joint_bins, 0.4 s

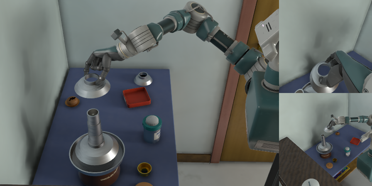R joints 117 25 -94 91 -113 71 -60, 655 40 368, 37 53 -76, 82 -57 1, 32, tips 14 15 124, 15 78 125, 7 45 63, -10 42 56, -22 41 51. Torso joints 620. Base. Camera 322 929 1051, 14 -77 -63, -98 -19 0

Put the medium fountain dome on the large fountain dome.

130 98 139 110 139 125 115 43 128 128 128 128 128 128 128 128 128 128 128 128 128 128 128 128 128 128 128
